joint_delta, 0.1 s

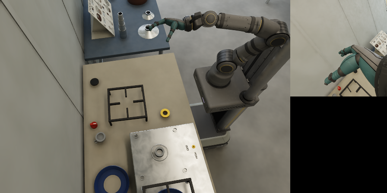R joints 21 -39 7 125 48 19 38, 437 -2 560, 80 56 -21, 58 -82 2, 81, tips 13 -10 103, 18 89 104, 3 90 105. Torso joints 580. Base. Camera 590 637 1181, -6 -49 -87, -99 16 -2

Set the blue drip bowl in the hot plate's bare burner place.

R500504501498500498500500 B536500500
